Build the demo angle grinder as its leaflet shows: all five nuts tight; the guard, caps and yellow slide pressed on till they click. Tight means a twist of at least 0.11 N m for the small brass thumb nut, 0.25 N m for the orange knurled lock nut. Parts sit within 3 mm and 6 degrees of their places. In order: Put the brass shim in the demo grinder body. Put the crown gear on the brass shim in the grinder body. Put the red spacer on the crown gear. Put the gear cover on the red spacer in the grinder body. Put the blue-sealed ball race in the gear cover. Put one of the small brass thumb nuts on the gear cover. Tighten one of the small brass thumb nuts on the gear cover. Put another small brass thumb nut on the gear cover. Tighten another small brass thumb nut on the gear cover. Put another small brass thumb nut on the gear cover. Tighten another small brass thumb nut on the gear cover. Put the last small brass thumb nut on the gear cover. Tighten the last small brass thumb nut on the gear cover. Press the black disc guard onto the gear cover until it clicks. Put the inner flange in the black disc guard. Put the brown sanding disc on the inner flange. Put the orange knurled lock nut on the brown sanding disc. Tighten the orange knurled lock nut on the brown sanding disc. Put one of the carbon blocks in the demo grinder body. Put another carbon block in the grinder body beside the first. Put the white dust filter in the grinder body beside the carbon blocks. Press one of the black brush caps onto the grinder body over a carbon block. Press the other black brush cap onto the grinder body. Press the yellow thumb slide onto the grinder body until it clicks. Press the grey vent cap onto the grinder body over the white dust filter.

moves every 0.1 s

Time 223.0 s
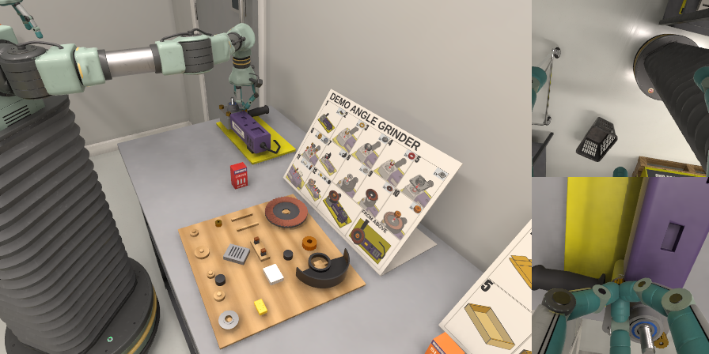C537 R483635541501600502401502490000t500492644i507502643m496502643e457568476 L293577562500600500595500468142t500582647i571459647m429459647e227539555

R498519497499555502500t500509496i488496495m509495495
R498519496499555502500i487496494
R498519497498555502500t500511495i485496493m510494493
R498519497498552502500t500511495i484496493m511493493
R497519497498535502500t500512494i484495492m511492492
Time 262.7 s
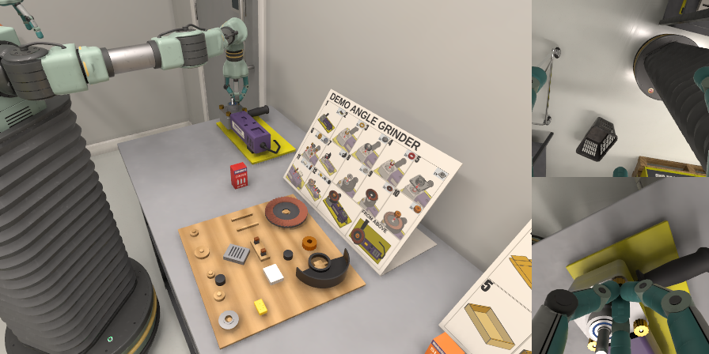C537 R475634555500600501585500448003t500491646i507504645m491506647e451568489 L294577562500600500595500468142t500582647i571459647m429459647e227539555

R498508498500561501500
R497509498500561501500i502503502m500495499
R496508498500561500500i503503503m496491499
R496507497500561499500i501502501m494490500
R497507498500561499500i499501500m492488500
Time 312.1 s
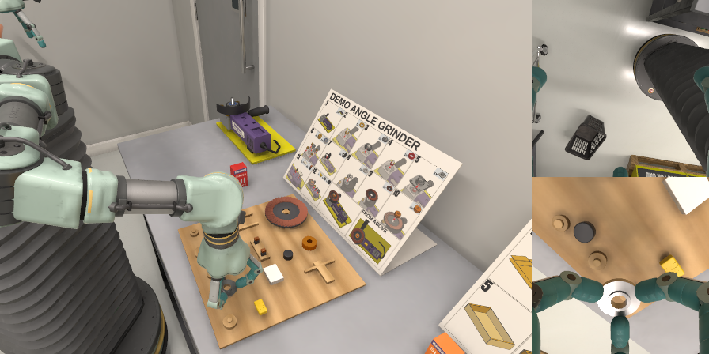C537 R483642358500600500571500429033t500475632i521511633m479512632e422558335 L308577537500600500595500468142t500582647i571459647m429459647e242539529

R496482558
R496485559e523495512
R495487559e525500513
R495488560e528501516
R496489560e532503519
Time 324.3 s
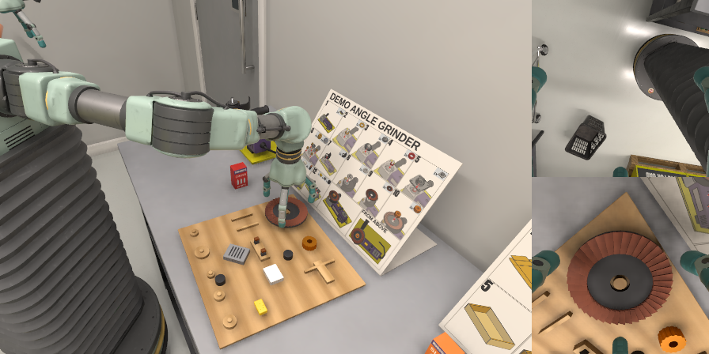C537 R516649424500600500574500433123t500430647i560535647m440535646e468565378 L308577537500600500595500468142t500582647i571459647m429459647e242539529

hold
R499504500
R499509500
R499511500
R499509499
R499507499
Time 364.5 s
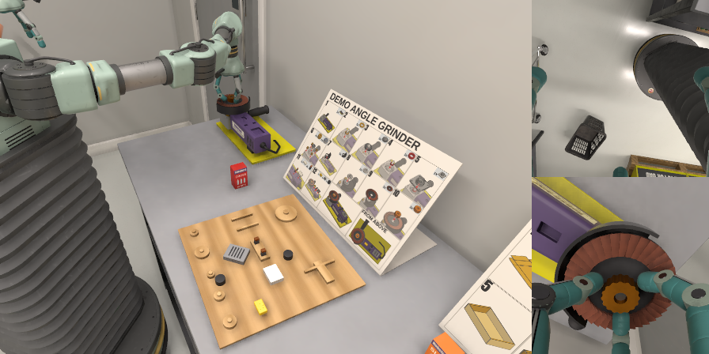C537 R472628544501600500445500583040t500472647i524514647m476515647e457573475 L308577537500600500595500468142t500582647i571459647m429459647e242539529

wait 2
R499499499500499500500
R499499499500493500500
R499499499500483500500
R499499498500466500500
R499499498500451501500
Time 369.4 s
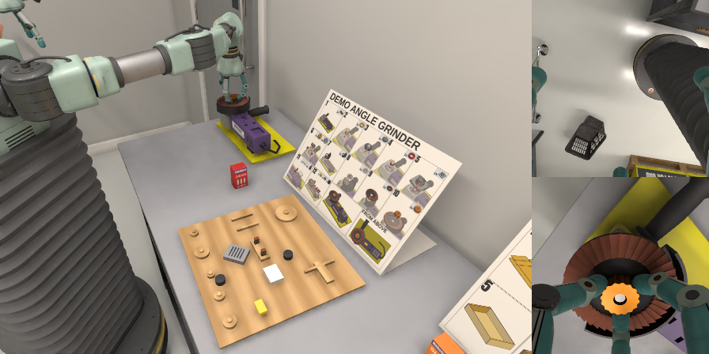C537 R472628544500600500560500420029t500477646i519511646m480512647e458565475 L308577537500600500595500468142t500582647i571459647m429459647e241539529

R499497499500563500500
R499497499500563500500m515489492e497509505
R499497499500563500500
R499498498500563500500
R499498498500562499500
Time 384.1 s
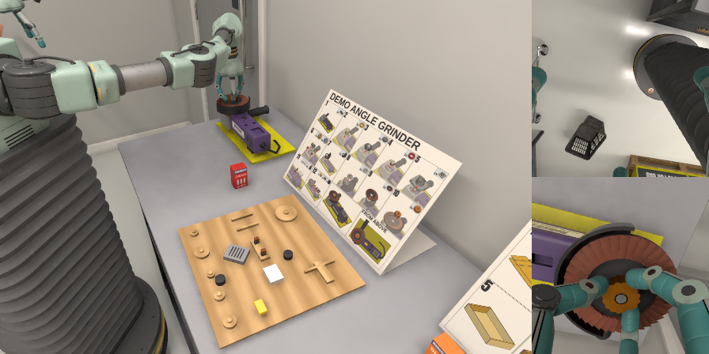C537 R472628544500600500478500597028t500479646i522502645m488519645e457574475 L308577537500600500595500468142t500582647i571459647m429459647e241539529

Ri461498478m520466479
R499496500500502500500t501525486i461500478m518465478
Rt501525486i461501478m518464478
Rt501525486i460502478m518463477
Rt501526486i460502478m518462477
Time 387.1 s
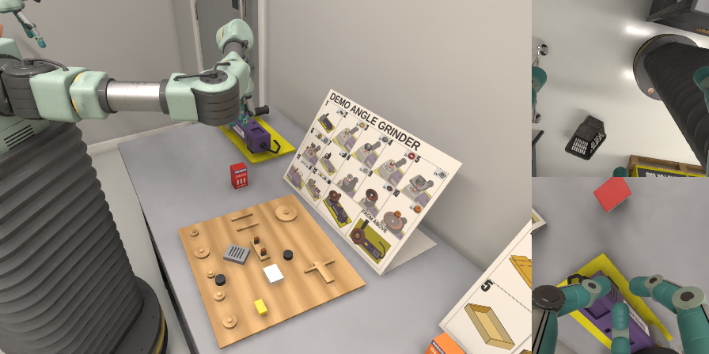C537 R483619480500600501418499557021t500481647i516509647m484509646e477568412 L308577537500600500595500468142t500582647i571459647m429459647e242539529

R508503442499479500500
R508503442499479500500
R509503442500479500500
R508504441500480500500e484495449
R508506441500480500500e481496452
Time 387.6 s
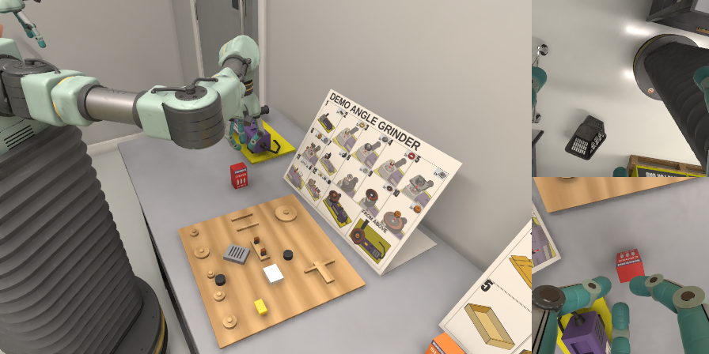C537 R487621453500600500404500527021t500481647i516509647m484509646e471565386 L308577537500600500595500468142t500582647i571459647m429459647e242539529

R508507442500479500500e479497454
R508508442500479500500
R508510443500479500500
R508512443499479500500
R508513443500479500500
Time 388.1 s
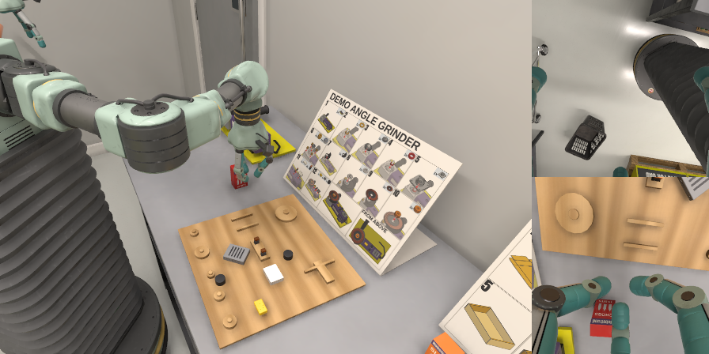C537 R492627426499600500400499493021t500481647i516509647m484509646e460562365 L308577537500600500595500468142t500582647i571459647m429459647e242539529

R508515444500479500500e475497469
R508519446500480500500
R507524449500480499500
R506527455500481499500
R504529464500483500500
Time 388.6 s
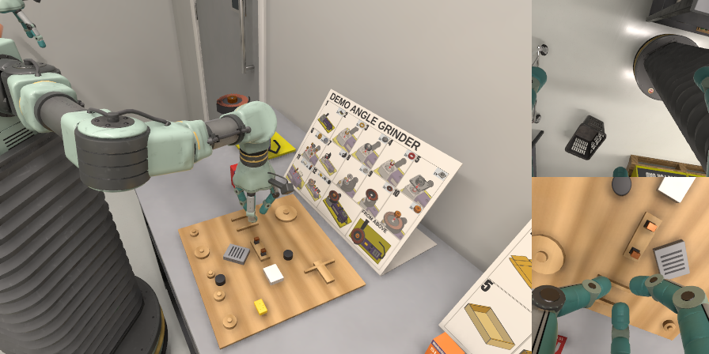C537 R496638402500600500408500461021t500481647i516509647m484509646e449561353 L308577537500600500595500468142t500582647i571459647m429459647e242539529

R502527476500486500500
R501523487500489500500e500510499
R500515494500493499500
hold
hold
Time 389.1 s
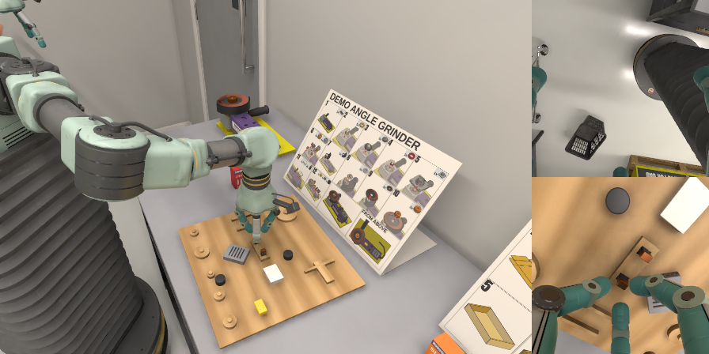C537 R497647397500600500414500449021t500481647i516509647m484509646e448564352 L308577537500600500595500468142t500582647i571459647m429459647e242538529

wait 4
R499499500
hold
hold
hold
R499500499500506500500
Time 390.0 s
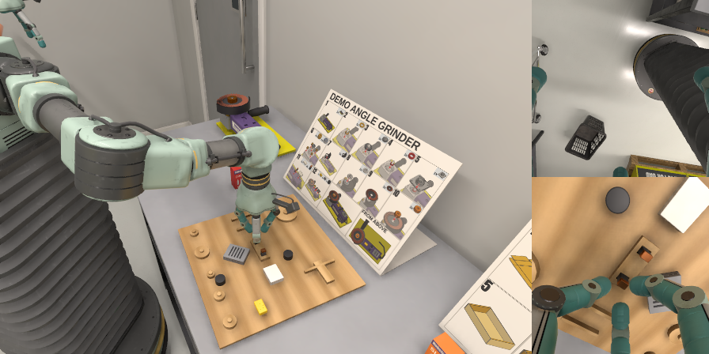C537 R497647397500600500413500450021t500481647i516509647m484509646e448564352 L308577537500600500595500468142t500582647i571459647m429459647e242538529

R499502499500511500500
R499505499500510500500
R499507499
R499508499
R499508500
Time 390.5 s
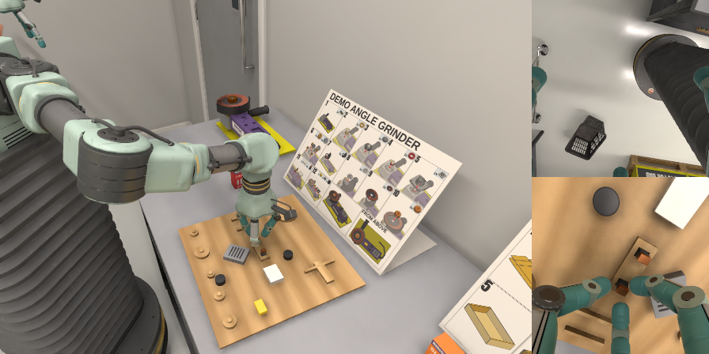C537 R497650397500600500409500459021t500481647i516509647m484509646e449566352 L308577537500600500595500468142t500582647i571459647m429459647e242538529

R499506500
R499504500
hold
hold
hold
R499498499t500505500i496498500m504498500
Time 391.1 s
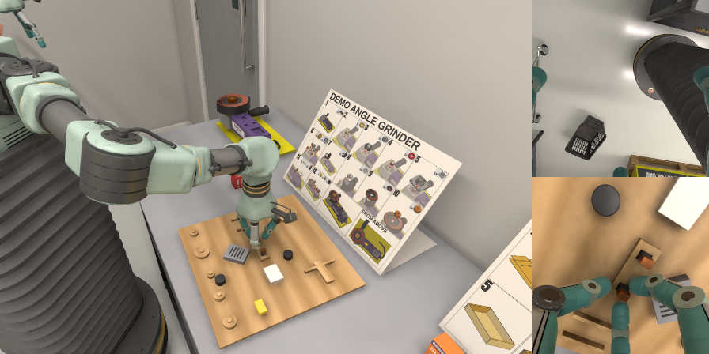C537 R497652397500600500409500459021t500481647i516509647m484509646e449567352 L308577537500600500595500468142t500582647i571459647m429459647e242538529

hold
Rt500505500i496498500m504498500
Rt500505500i495497500m504497500
Rt500505500m504497500
Rt500505500i495497500m504497500
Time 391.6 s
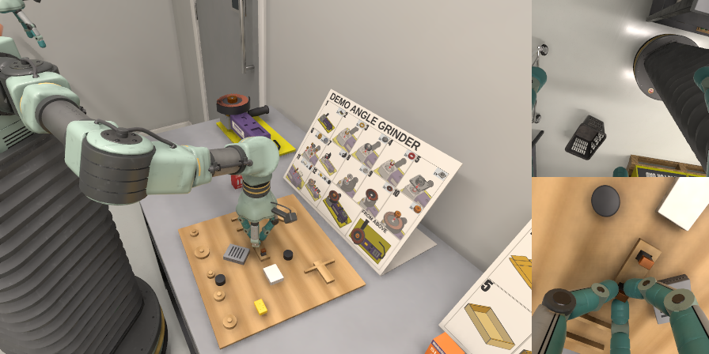C537 R497652397500600500409500459008t500489647i511506647m489506647e449567352 L308577537500600500595500468142t500582647i571459647m429459647e242538529

Rt500505500i499500500m500500499
Rt500503498i495497497m505498497
Rt500505497i490495494m509495495
Rt500506495i487493492m513493493
R499497499t500506496m512495494
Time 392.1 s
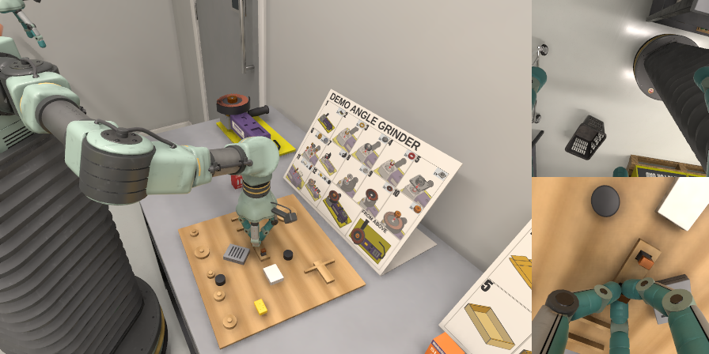C537 R497652397500600500409500459003t500492645i510504646m490504646e449567352 L308577537500600500595500468142t500582647i571459647m429459647e242538529

R499494500i488495493
R499491500
R499488500
R499486499
R499484499e498497498
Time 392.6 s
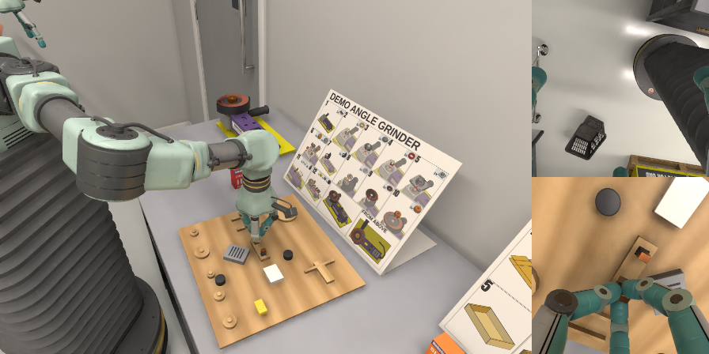C537 R497648397500600500409500459003t500492645i510504646m490504646e449565352 L308577537500600500595500468142t500582647i571459647m429459647e242538529

R498486499
hold
hold
hold
R499489508
R499481519i487497493m512497494
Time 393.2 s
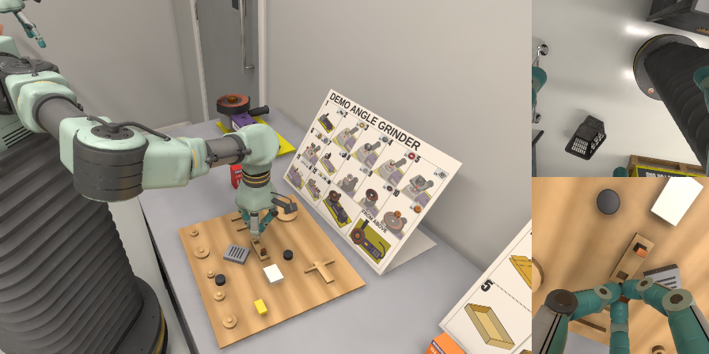C537 R497644398500600500409500459003t500492645i510504646m490504646e448564351 L308577537500600500595500468142t500582647i571459647m429459647e242538530

R498477535500499500500
R498479547
R497482556500498499500e526501529
R497484559e527505532
R497486560501498499500t500504498e528506537
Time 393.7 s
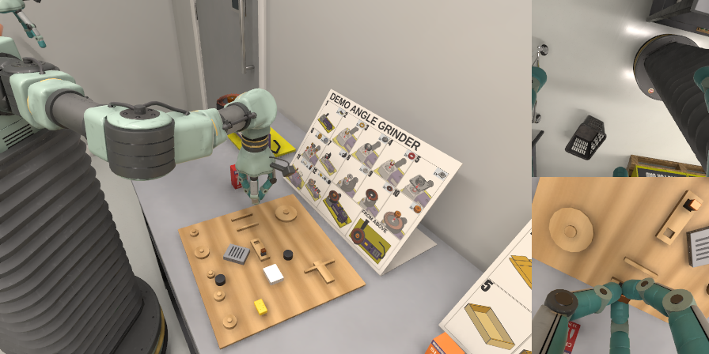C537 R496636420500600500410500457003t500493645i509505646m490505646e458563362 L308577537500600500595500468142t500582647i571459647m429459647e242539529

R497487560e528506540
R497490560
R497490560501499500500
R497491560501498500500
R497492560501498499500
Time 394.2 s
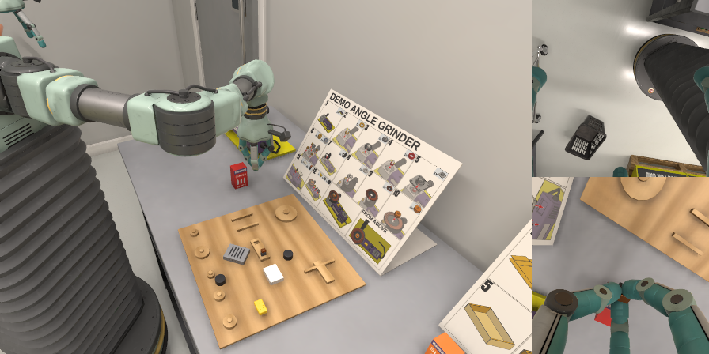C537 R495631449501600501411501455003t500492645i509505646m490505646e470565382 L308577537500600500595500468142t500582647i571459647m429459647e242538529

R497493561
R497494561501499499500
R497494561501498499500
R497495560
R497495561501498499500
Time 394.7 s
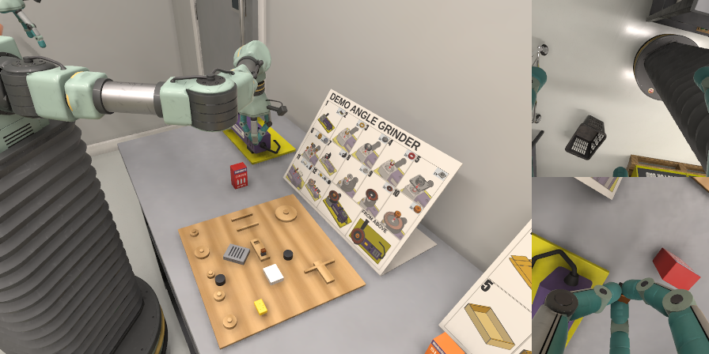C537 R495629475502600502412502453003t500492645i509505646m490505646e477568408 L308577537500600500595500468142t500582647i571459647m429459647e241538529

R497496561
R497497560501499499500
R497499558501499499500m513498493e495501560
R497500552e492500554
R497501544501499499500e491500549
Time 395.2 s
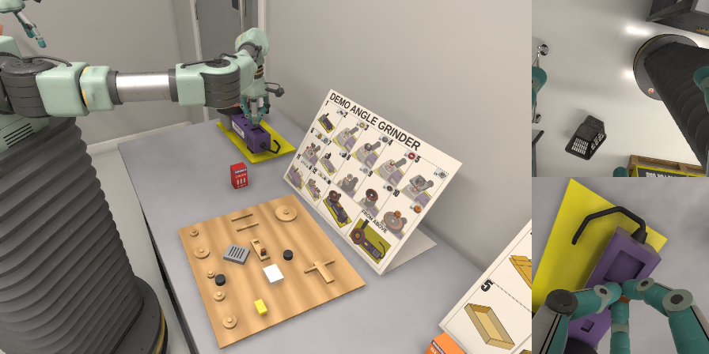C537 R494629506502600503413503451003t500492645i509505646m491505646e476569435 L308577537500600500595500468142t500582647i571459647m429459647e241538529

R497504532501499499500t500503499m513497494
R498505522
R499504511
hold
Ri486497493
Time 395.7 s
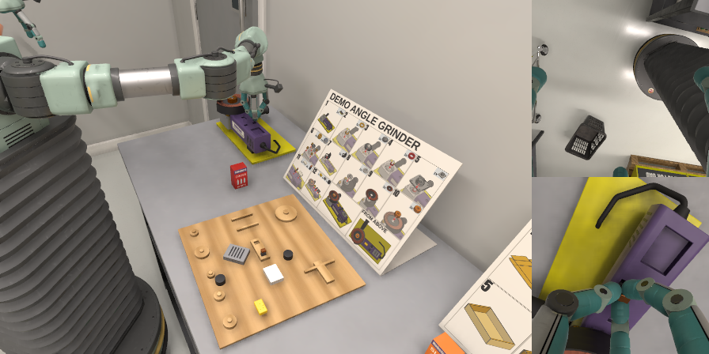C537 R493631516502600503413504451003t500492646i509505646m491505646e473570445 L308577537500600500595500468142t500582647i571459647m429459647e241538529

hold
hold
R498500498501499498500
R498501498502498497500
R499502498
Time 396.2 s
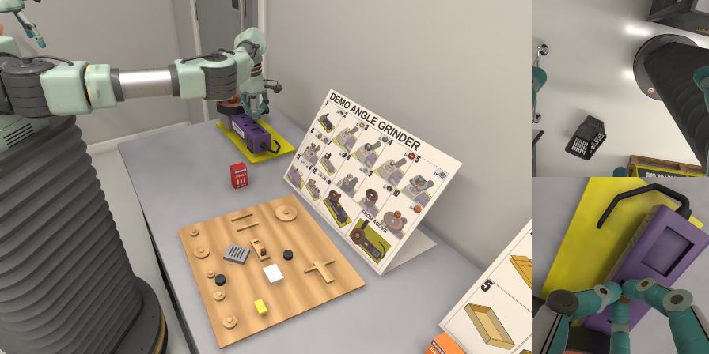C537 R493631516504600505414506450003t500492646i509505646m491505646e473570444 L308577537500600500595500468142t500582647i571459647m429459647e241538529

R499503499
R499503499
R499503499
hold
Rt500502499
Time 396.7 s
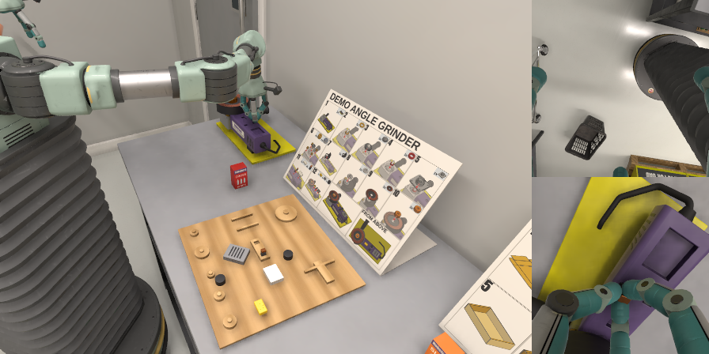C537 R493633516505600506414507449003t500493645i509505646m490505646e473571444 L308577537500600500595500468142t500582647i571459647m429459647e241538529

hold
Rm513498493
hold
hold
hold
R499499499
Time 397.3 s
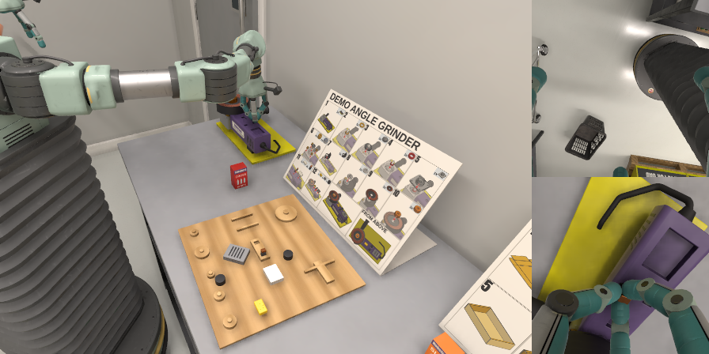C537 R493633516505600506414507449003t500493645i509505646m490505646e473571444 L308577537500600500595500468142t500582647i571459647m429459647e241538529

R500499499
hold
R500500499
hold
hold
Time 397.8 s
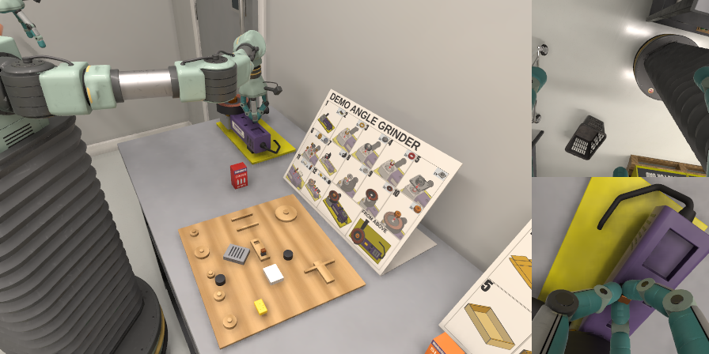C537 R493633516505600505414507449003t500493645i509505646m490505646e473571444 L308577537500600500595500468142t500582647i571459647m429459647e241538529

R499501499
hold
hold
R500501499500501500500
hold
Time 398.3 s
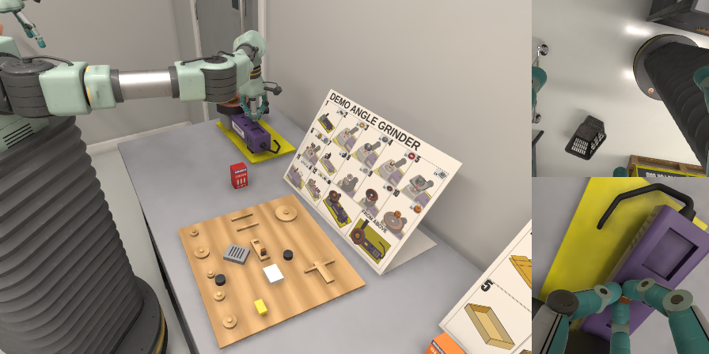C537 R493633516505600506414507450003t500493645i509505646m490505646e473571444 L308577537500600500595500468142t500582647i571459647m429459647e241538529

hold
R500498499
R500496499
R500495499501500501500
R499495499
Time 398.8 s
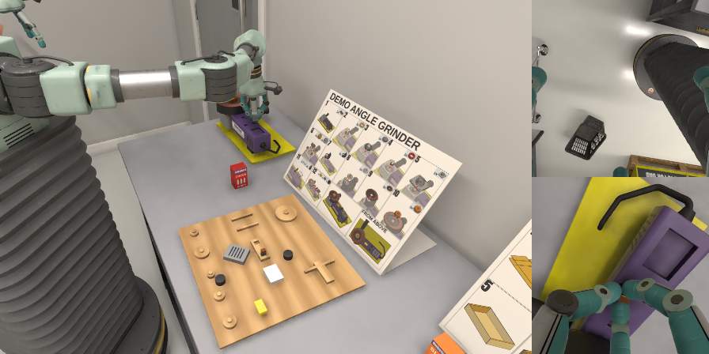C537 R494632516505600506414507450003t500492645i509505646m490505646e473571444 L308577537500600500595500468142t500582647i571459647m429459647e241538529

hold
R498497499500499501500
hold
hold
hold
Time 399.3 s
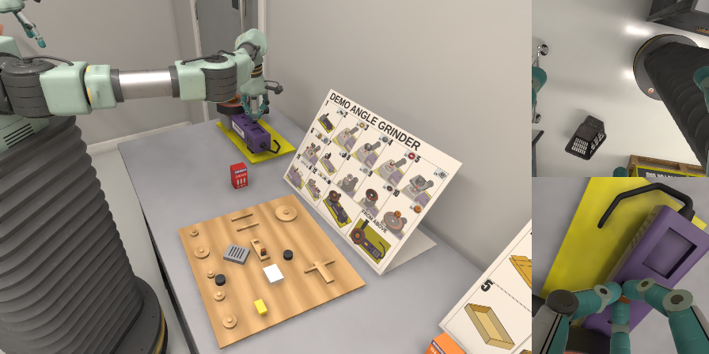C537 R494632516503600506414506449003t500492645i509505646m490505646e473571444 L308577537500600500595500468142t500582647i571459647m429459647e241538529

R498499499501500499500
R498499499501499498500
R498500498501499498500
R498501499
R499503499
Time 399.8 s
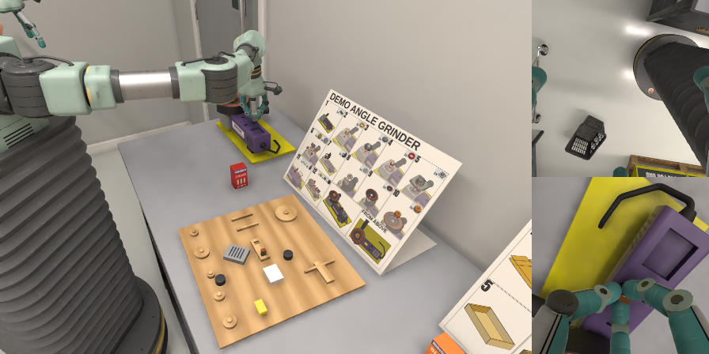C537 R493633516505600507415508449003t500492645i509505646m490505646e474571442 L308577537500600500595500468142t500582647i571459647m429459647e241538529

R499503500
hold
R499501499m513498494
hold
hold
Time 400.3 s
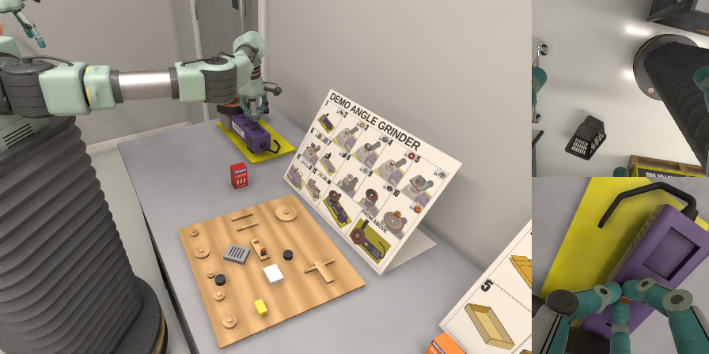C537 R493633516505600507415508449003t500493645i509505646m490506646e474572443 L308577537500600500595500468142t500582647i571459647m429459647e241538529

R500498499
R499496499
R499495499499501496500
R498495499499501493500
R498496499499501494500
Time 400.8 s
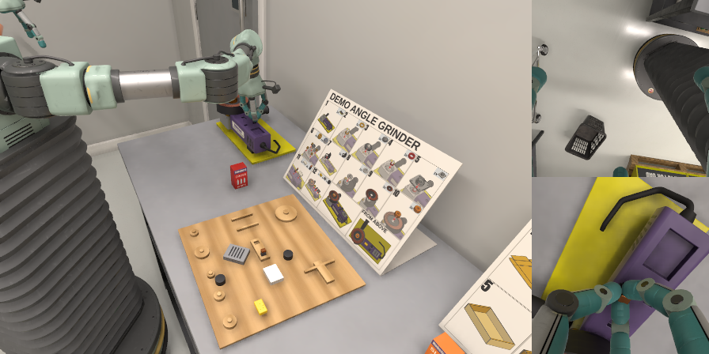C537 R493632516510599506415512449003t500492645i509505646m490506646e474571442 L308577537500600500595500468142t500582647i571459647m429459647e241538529

hold
hold
hold
R499499499500499499500
R498499499501499498500
R498501499501499498500
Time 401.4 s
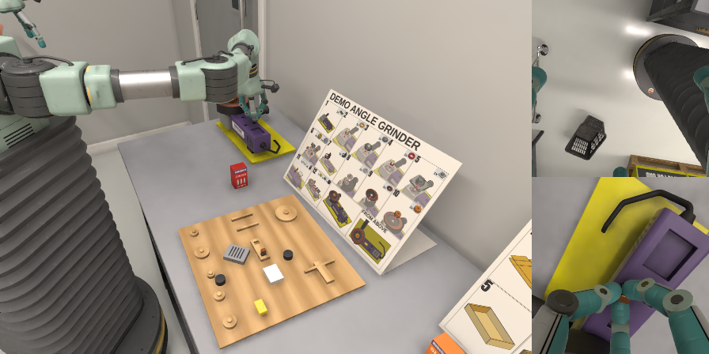C537 R493632516512599506415514449003t500492645i509505646m490506646e474571442 L308577537500600500595500468142t500582647i571459647m429459647e241538529

R498502499
R499502499
R499502499
hold
hold
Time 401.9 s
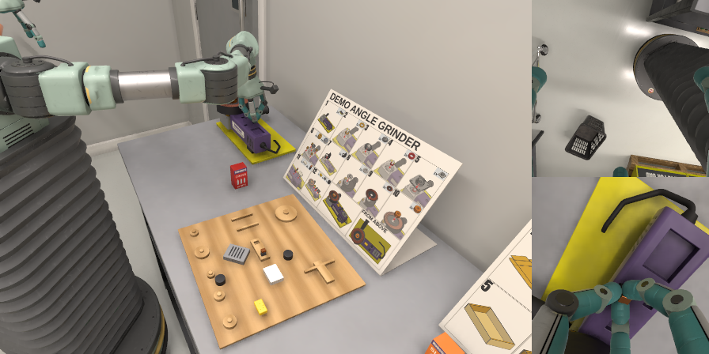C537 R493633516513599507415515449003t500493645i509505646m490506646e474571442 L308577537500600500595500468142t500582647i571459647m429459647e241538529

hold
R500499500
R500496500t500501500
R500495499499500501500
R500495499499499502500
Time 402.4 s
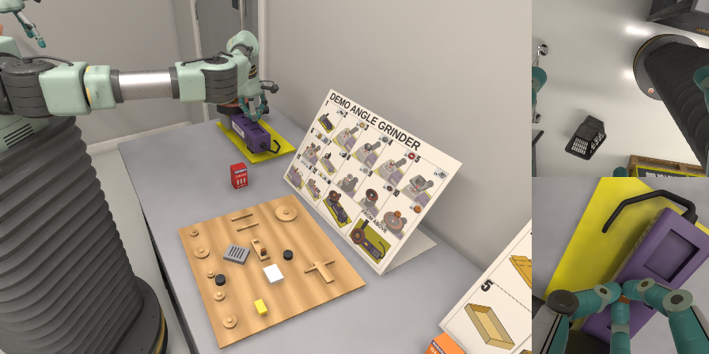C537 R493633516513599506415514449004t500492646i509505646m490506646e474571442 L308577537500600500595500468142t500582647i571459647m429459647e241538529

Rt500502499
hold
hold
hold
hold
R498499499501500499500
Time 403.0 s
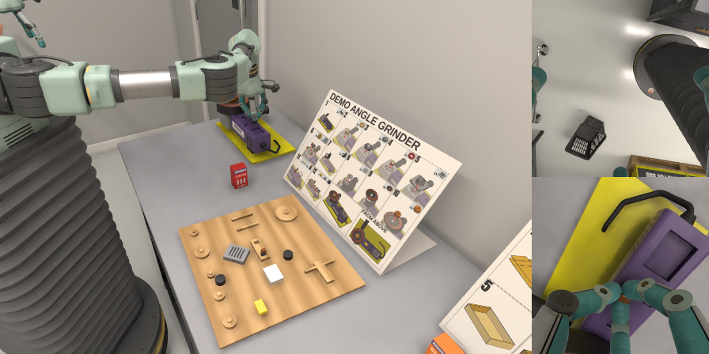C537 R493632516511599506416513448003t500492646i509505646m490506646e474571442 L308577537500600500595500468142t500582647i571459647m429459647e241538529

R498499499501500498500
R498500499
R499502499
R499503499
R499502500
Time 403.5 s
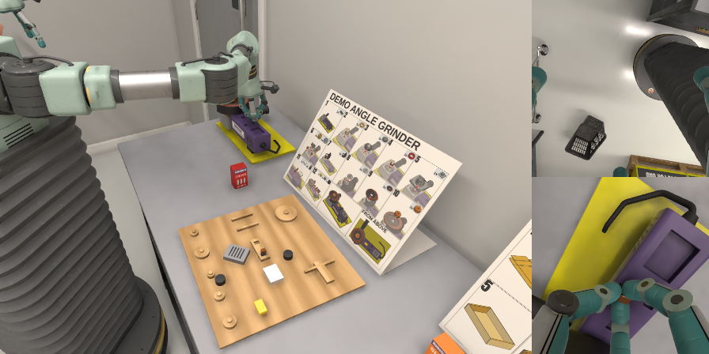C537 R493633516513599507416515448003t500492646i509505646m490506646e474571442 L308577537500600500595500468142t500582647i571459647m429459647e241538529

R499502499
hold
hold
hold
R500500499
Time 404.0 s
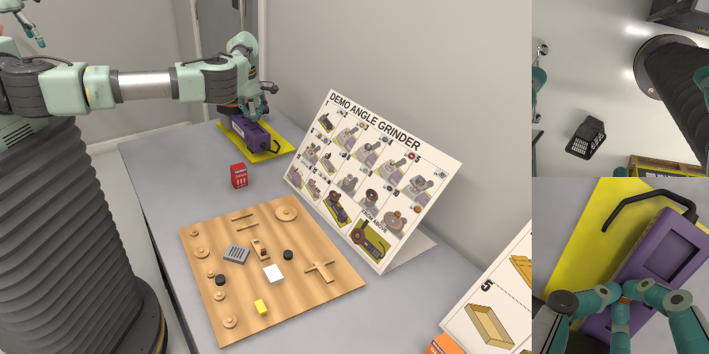C537 R493633516513599507416515448003t500492646i509505646m490506646e474571442 L308577537500600500595500468142t500582647i571459647m429459647e241538529

hold
R501500500
R501500500500501500500
R501500499
R501501499
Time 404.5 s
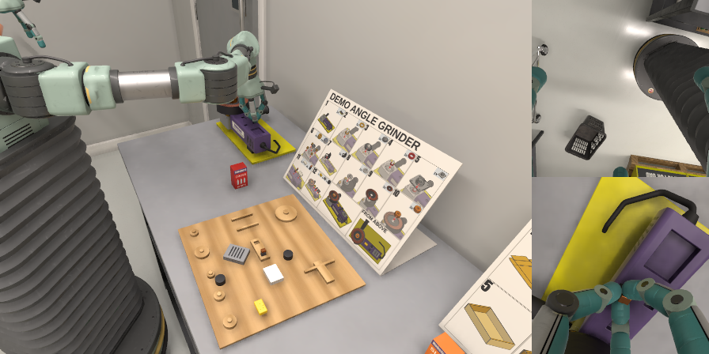C537 R493633516513599507416515449003t500492646i509505646m490506646e474571442 L308577537500600500595500468142t500582647i571459647m429459647e241538529

R500502499
hold
hold
R500502499
hold
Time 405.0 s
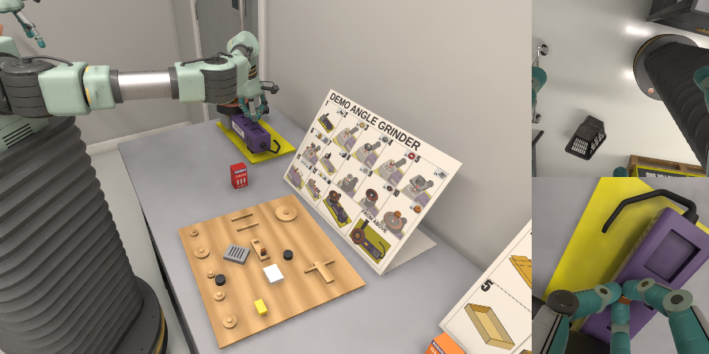C537 R493633516513599507415515449003t500492646i509505646m490506646e474571442 L308577537500600500595500468142t500582647i571459647m429459647e241538529

hold
R500499499
R500496499
R500496499497500500500
R500496500496500501500
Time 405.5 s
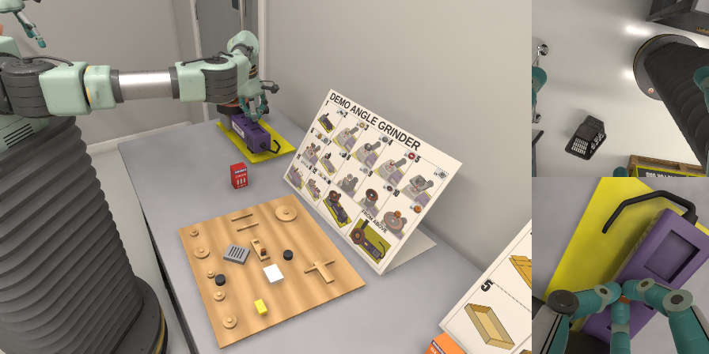C537 R494633516513599506415514449003t500492646i509505646m490506646e474571443 L308577537500600500595500468142t500582647i571459647m429459647e241538529

R498496500496500501500
R498497499
hold
hold
hold
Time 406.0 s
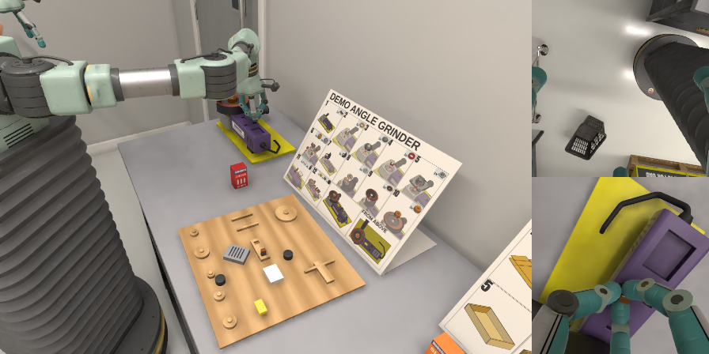C537 R493632516512599502415511448003t500492646i509505646m490506646e473570445 L308577537500600500595500468142t500582647i571459647m429459647e241538529

R500498499499501506500
R501498499497503511500
R501498500496504515500
R501498500496504514500
R500498500497502509500
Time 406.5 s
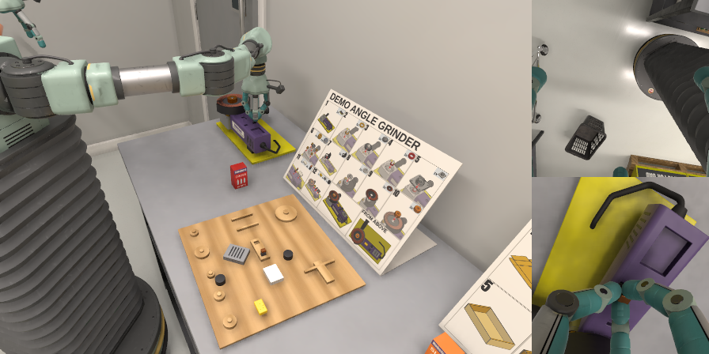C537 R494632516495600497413495452003t500492646i509505646m490506646e471570451 L308577537500600500595500468142t500582647i571459647m429459647e241538529

R499499499499501504500
hold
hold
hold
hold
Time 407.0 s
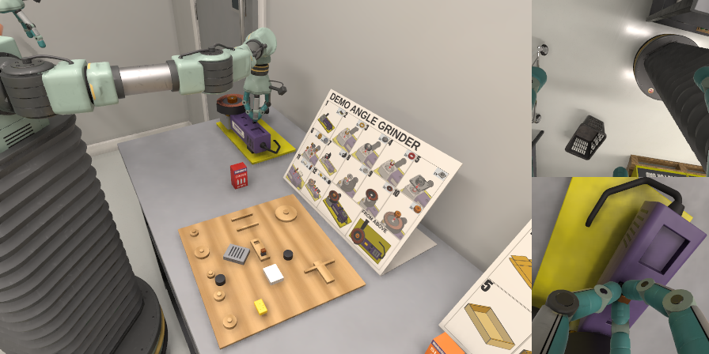C537 R494632516492600497413491452003t500492646i509505646m490506646e470570453 L308577537500600500595500468142t500582647i571459647m429459647e241538529

hold
R498500499
R498501499
R499502499
R499502499t499502499
R499502499t499502499
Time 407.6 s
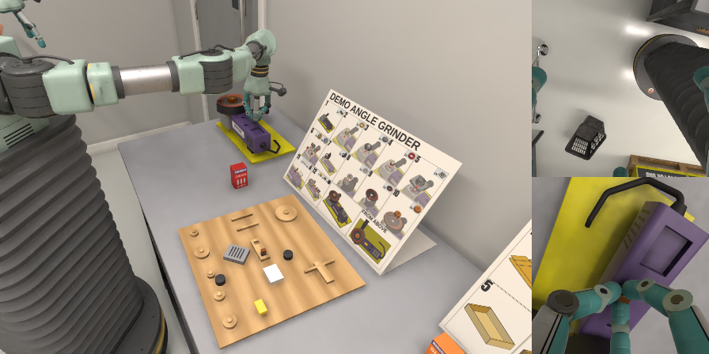C537 R494634516492600497413491452003t500492646i509505646m490506646e470571453 L308577537500600500595500468142t500582647i571459647m429459647e241538529

R498502499t499502499
Rt499502499
Rt499502499
Rt499502499
Rt499502499
Rt499502499
Ri490498495m510498496
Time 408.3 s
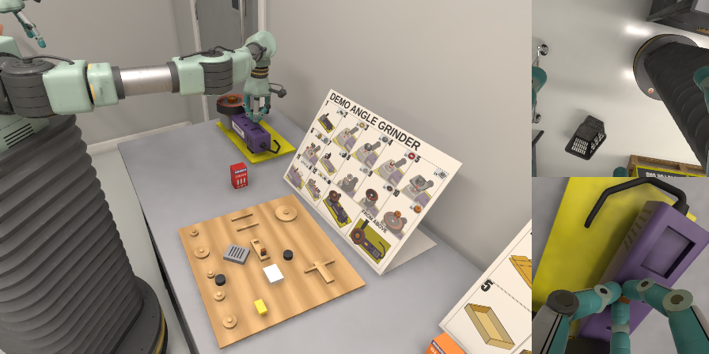C537 R494634516492600497412491452003t500492646i509505646m490506646e470571453 L308577537500600500595500468142t500582647i571459647m429459647e241538529

Rt500501500i496499499m503499499
Rt500499500i501500500m499500500
Rt500498500i502501500m498501500
Rt500496500i503502500m498502500
Rt500495500i503502500m497503500
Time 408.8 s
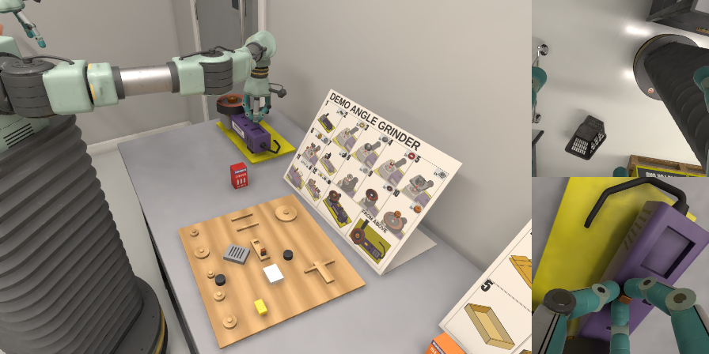C537 R494634516492600497412491452010t500489646i512507647m488507646e470571453 L308577537500600500595500468142t500582647i571459647m429459647e241538529

Rt500492500i505503500m495504500
Rt500493500m497502500
Rm498501500
Rt500498501
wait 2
R499490493
